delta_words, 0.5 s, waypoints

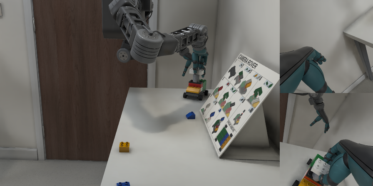R 287 309 1430, -2 100 1, 47 0 88, 27, tips 16 23 124, 24 65 126, 6 65 125, -10 41 60. L 332 408 1756, 1 100 0, -98 1 18, 96, tips 15 12 123, 21 -106 124, 4 -106 125, -13 -107 122. Base. Camera 449, 0 29 96, 100 -1 0

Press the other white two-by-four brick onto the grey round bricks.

R left 2 down 7 near 1 tipaway 0 close 16t503526492i498487496m500489496r500501496 L right 0 B500500500
